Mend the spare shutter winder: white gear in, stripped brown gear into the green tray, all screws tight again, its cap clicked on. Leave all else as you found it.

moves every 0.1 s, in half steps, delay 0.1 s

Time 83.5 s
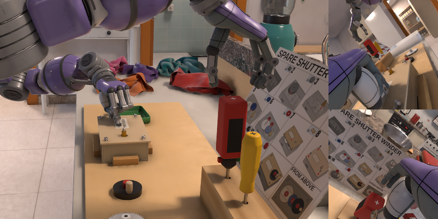C519 R533545416500600500598500520061t515509624i521584625m504585625r488585622e451520370 L474594486529582451457557570000t521456581i517452625m506457574r490460566e386589552

hold
L501494501
L501482504
L498470507
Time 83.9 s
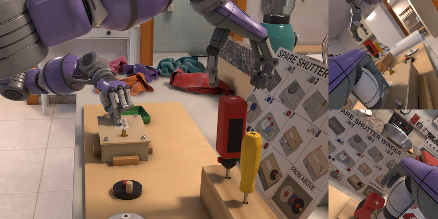C519 R533545416500600500598500520061t515509624i521584625m504585625r488585622e451520370 L474593487529582452457557570000t521456581i517454624m506457574r490460566e386589552

L494458514i500499500
L488442535499498501500
L483432556497496506500
L483438564491490514500
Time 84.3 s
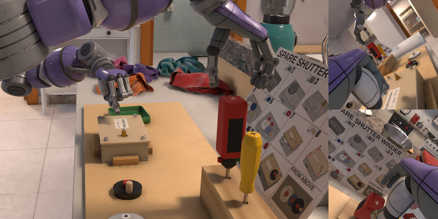C519 R533545416500600500598500520061t515509624i521584625m504585625r488585622e451520370 L473585490529582452457557570000t521456580i518455623m506457574r490460566e386586555

L486458556485484519500
L491472546482480525500i499496501
L494482538482480525500
L497486535482480525500i500498501
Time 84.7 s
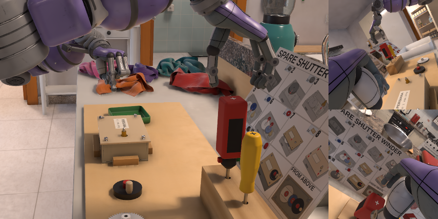C519 R533545417500600500598500520061t515509624i521584625m504585625r488585622e451520370 L469574502524581447442556559000t521456580i518455623m506457574r490460566e381580562

L497488535482478525500
L495488534482478525500
L495490534482478525500i499498500
L497490532483480523500
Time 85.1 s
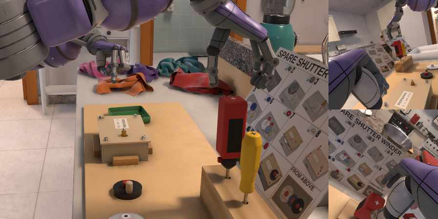C519 R533545417500600500598500520061t515509624i521584625m504585625r488585622e451520370 L468571509519577439424551541000t521456581i518453624m506457574r490460566e376577566

L497488532482480525500
L495488534482480525500
L494490532482480525500i500498501
L494490532483478523500
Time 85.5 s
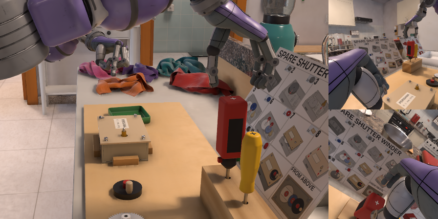C519 R533545416500600500598500520061t515509624i521584625m504585625r488585622e451520370 L467569516515572432411540523000t521456580i518454624m506457574r490460566e372573569

L495488534483478523500
L495488534482480525500
L495490534482480525500e479466519
L495490534483478526500e478464520
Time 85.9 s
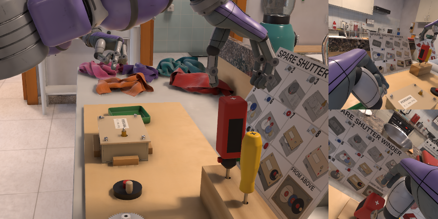C519 R533545416500600500598500520061t515509624i521584625m504585625r488585622e451520370 L466566523514565425403526504000t521456581i518452625m506457574r490460566e367568572

L494490532483480526500e479466516
L494488532483480523500e480468513
L494488532485480522500
L495494518489488515500
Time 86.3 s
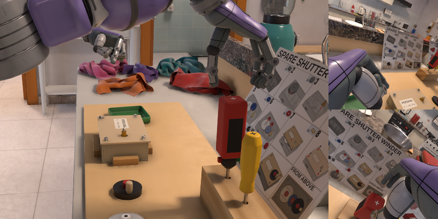C519 R533545417500600500598500520061t515509624i521584625m504585625r488585622e451521370 L465563531516556419401505484000t521456581i518452625m506457574r490460566e361559576

hold
hold
hold
Lt499500502i499495501m500500501
Lt497505521i498474504m500495512r500500505
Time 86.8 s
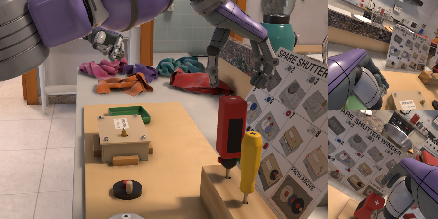C519 R533545416500600500598500519061t515509624i521584625m504585625r488585622e451521370 L464562532516554417402500481000t521456581i518452625m506457574r490460566e361558576

Lt496526540i499445499m498475534r498491528
Lt497557536i502427486m498435538r497453548
Lt496573509i505439479m498421522r496419535
L501500501t496555491m500441502r496425513
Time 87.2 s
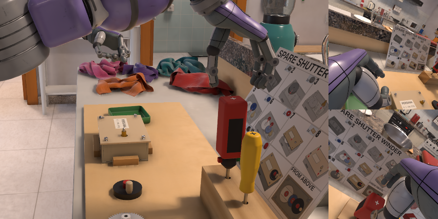C519 R533545417500600500598500520061t515509624i521584625m504585625r488585622e451521370 L464562532516554418402500481044t517478618i516404627m504434608r488452596e361558576

Lt498530485i503487489m501473493r502455493
Lt500510491m501489495r502483493
Lt501504495r502490494
Lt505499500m500496498r501493496
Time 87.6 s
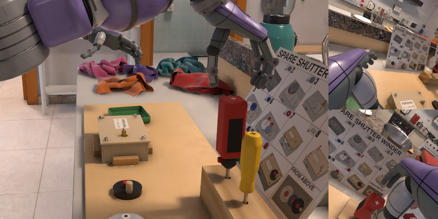C519 R533545417500600500598500520061t515509624i521584625m504585625r488585622e451521370 L464562532516554417402500481096t514534609i521370607m504374610r486376608e361558576

Lt533477510i502496498m500495500r500495497
Lt560444505i503493496m500488499r499495498
Lt563412487i505491494m500484498r497490496
Lt530397465i504490492m500482493r496490496
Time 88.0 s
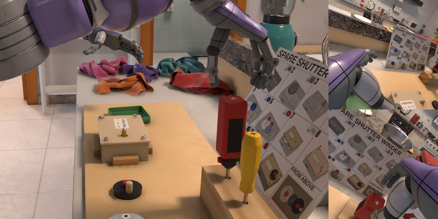C519 R533545417500600500598500520061t515509624i521584625m504585625r488585622e451521370 L464562532516554418402500481096t546516616i523366605m504364608r487368604e361558576

Lt489410459m500490495r496491495
Lt470443473
Lt476475489i499503503m500501501
Lt489501505i493524520m499517513r500508507
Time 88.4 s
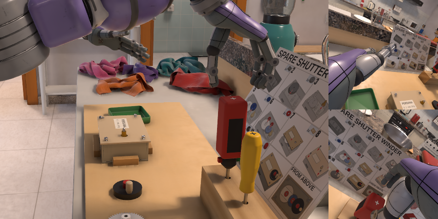C519 R533545417500600500598500520061t515509624i521584625m504585625r488585622e451521370 L464562532516554418402500481037t570404575i526356597m504348602r483356598e361558576

Lt493520513i490555531m499570521r502545523
Lt484535514i492582524m501601489r506589506
Lt472544505i498574508m503586461r507591468
Lt471538495i501545498m502542456r505559450
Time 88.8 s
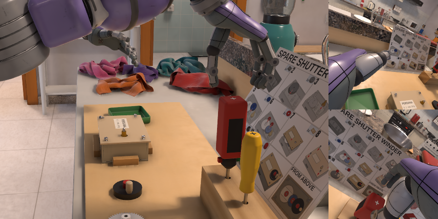C519 R533545416500600500598500520061t515509624i521584625m504585625r488585622e451521370 L464562532516554418402500481000t553415586i516406627m504415623r485401620e361558576

Lt478526493
Lt489514497i500504499m500502493r501503488
Lt496503498i500504499m500500495r500501494
L500502492503504494500t498502499i500502499r500500495
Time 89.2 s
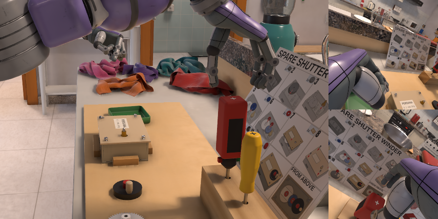C519 R533545417500600500598500520061t515509624i521584625m504585625r488585622e451521370 L464562532516554418402500481000t524454582i517450625m506457579r490460571e361558576

L503508476511512485500
L506512465517518477500
L509512462518520475500t499501499i500501500
L507512464518520475500i500502500
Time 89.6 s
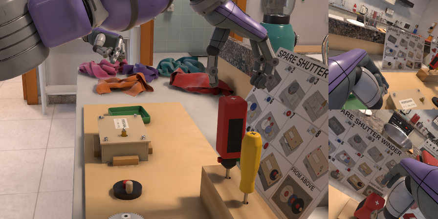C519 R533545416500600500598500519061t515509624i521584625m504585625r488585622e451521370 L465564528515558420401510489000t522455581i517452624m506456575r490460566e363562575

L506512462518522475500i500501500
L506512462517520477500i500499500
L506512462518520475500
L506512462518520475500
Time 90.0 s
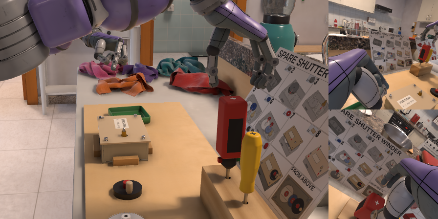C519 R533545417500600500598500519061t515509624i521584625m504585625r488585622e451521370 L467567520514566426404528506000t521456580i517453624m506456575r490460566e368568572

L506512462517522477500i500498501
L505512463517520477500i500498501
L505512463518520475500
L505512461518520475500
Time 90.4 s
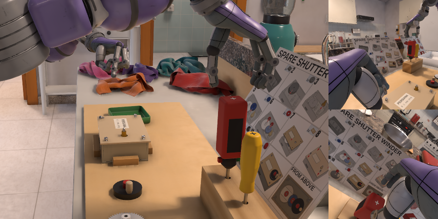C519 R533545416500600500598500519061t515509624i521584625m504585625r488585622e451521370 L468570513516573433413542525000t521456580i518453624m506456575r490460566e373573569

L506514462517520477500
L505514463517520477500
L505514463518522475500
L506512462518522475500
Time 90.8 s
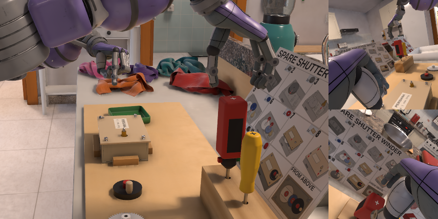C519 R533545416500600500598500519061t515509624i521584625m504585625r488585622e451521370 L469573505520578441426552544000t521456580i518452624m506456575r490460566e378578565

L506514462517520477500
L506518459517520477500
L505524455517520477500
L505534455515516481500
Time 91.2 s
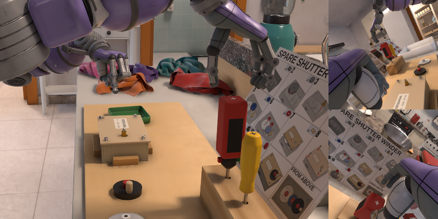C519 R533545417500600500598500519061t515509624i521584625m504585625r488585622e451521370 L471576497525581448444556561000t521456580i518452624m506456575r490460566e384581561

L505542461509510486500
L506544468505506493500
L506544471
L504542478
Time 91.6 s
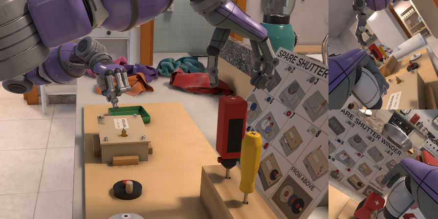C519 R533545417500600500598500520061t515509624i521584625m504585625r488585622e451521370 L472584488529582452456557570000t521456580i518452624m506456575r490460566e387585556

L502536487
L500530494
L500524497
L500516500
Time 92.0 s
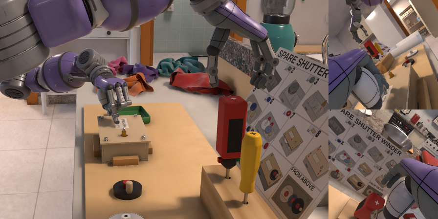C519 R533545417500600500598500520061t515509624i521584625m504585625r488585622e451521370 L473593485529583452456556570000t521456580i518452624m506456575r490460566e385589553

L500508500
Li499500500
hold
hold
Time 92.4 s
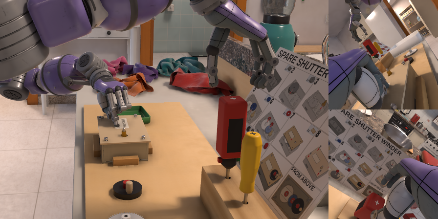C519 R533545417500600500598500520061t515509624i521584625m504585625r488585622e451521370 L473594485530582452457557570000t521456580i517452625m506456575r490460566e385589553

L500506497
L499506496
L496504493
L496504493i500501500
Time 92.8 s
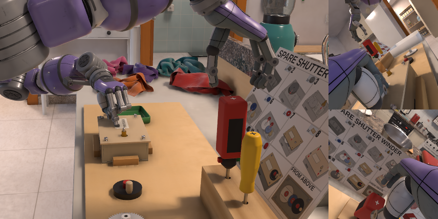C519 R533545417500600500598500520061t515509624i521584625m504585625r488585622e451521370 L473594485530582452457557570000t521456580i517452625m506456575r490460566e385589553

L495506491
L496506493
L497506494
hold
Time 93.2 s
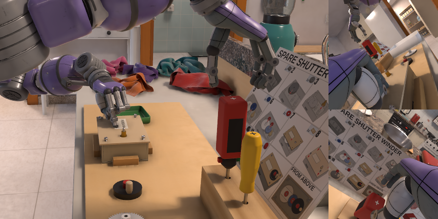C519 R533545417500600500598500520061t515509624i521584625m504585625r488585622e451521370 L472594484530582452457557570000t521456580i517451625m506456575r490460566e385590553

Li500502499
hold
Li500503499
L500506500i499500500
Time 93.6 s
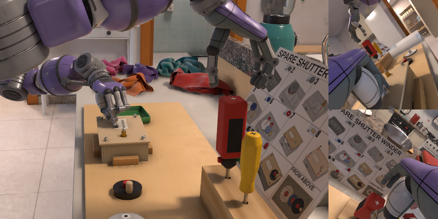C519 R533545417500600500598500520061t515509624i521584625m504585625r488585622e451521370 L472594483530582452457557570000t521456580i517452625m506456575r490460566e385590552

L503506503i500501500
L503506506i500502499
L505504506i500503499
L507504507
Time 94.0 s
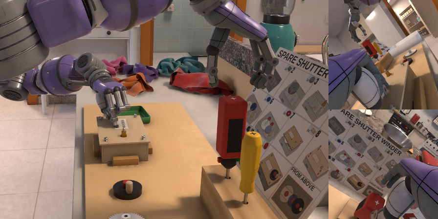C519 R532545416500600500598500519061t515509624i521584625m504585625r488585622e451521370 L472594484529582451457557570000t521456580i517451625m506456575r490460566e385590553

L508504509
L507506510
L507506510
L507504510i500504499
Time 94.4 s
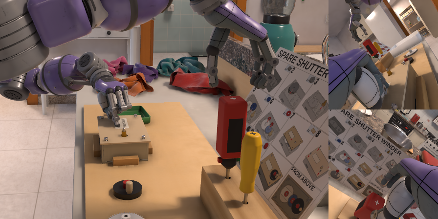C519 R533545416500600500598500520061t515509624i521584625m504585625r488585622e451521370 L473594485529582451457557570000t521456580i517451625m506456575r490460566e385589553

L507504510
hold
hold
hold
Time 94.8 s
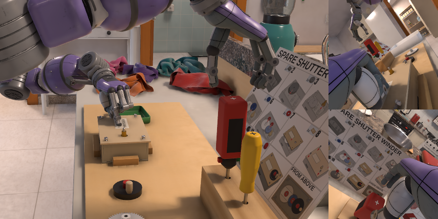C519 R533545416500600500598500520061t515509624i521584625m504585625r488585622e451521370 L474594486529582451457557570000t521456580i517452624m506456575r490460566e386589553

L501494501
L500482503
L498470507
L496460514i500499500
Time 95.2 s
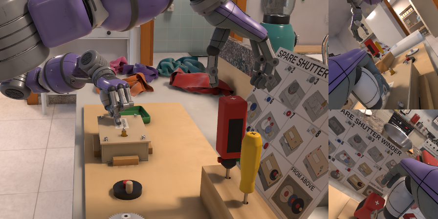C519 R533545417500600500598500520061t515509624i521584625m504585625r488585622e451521370 L474592487529583452456556570000t521456580i518455624m506456575r490460566e386588553

L488442535
L482430557496496504500
L481438563489488512500
L487458555486484521500
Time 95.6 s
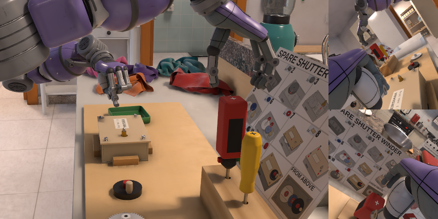C519 R533545416500600500598500520061t515509624i521584625m504585625r488585622e451521370 L472581494529582451455557569000t521457580i518456623m506456575r490460566e385583559

L493472546482480525500
L495482539482480525500
L494488535482480525500
L495488534482480525500
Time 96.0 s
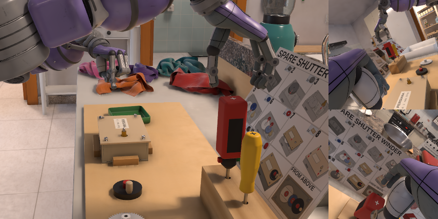C519 R533545416500600500598500520061t515509624i521584625m504585625r488585622e451521370 L469574504523580445437555555000t521457580i518456623m506456575r490460566e380579564

L495488534482478525500
L495488534482478525500
L495490534482478525500
L495488534482480525500e475472520
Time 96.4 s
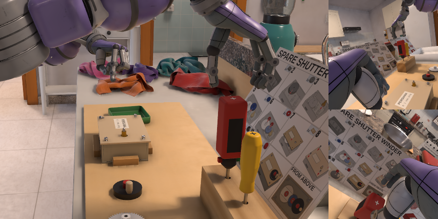C519 R533545416500600500598500520061t515509624i521584625m504585625r488585622e451521370 L468570512518575437419548534000t521457581i518456623m506456575r490460566e374574568

L496490531483480523500e476472519
L495490534483478523500
L494490532482480525500
L494488532482480525500
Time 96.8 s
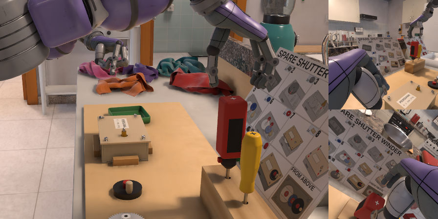C519 R533545416500600500598500520061t515509624i521584625m504585625r488585622e451521370 L467568518516570430409537517000t521457581i518456623m506456575r490460566e370570571

L495488534482478525500
L494488532483480523500
L495488534482480525500
L495490534482478525500
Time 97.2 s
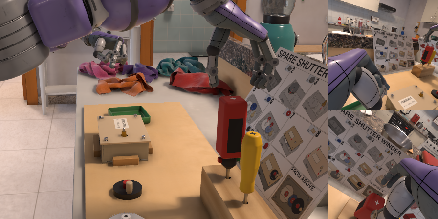C519 R533545417500600500598500520061t515509624i521584625m504585625r488585622e451521370 L466565524515563424402521499000t521457581i518456623m506456575r490460566e365564574

L494490532482478525500
L493490531483480523500
L496494520491488514500
L498498507497496506500
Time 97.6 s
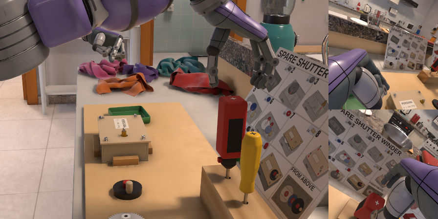C519 R533545417500600500598500520061t515509624i521584625m504585625r488585622e451521370 L464563531517555418402503482000t521457581i518456623m506456575r490460566e360557577

L500500500
hold
Lt500499500i499495502
Lt499499509i498482505m500499504r500500501
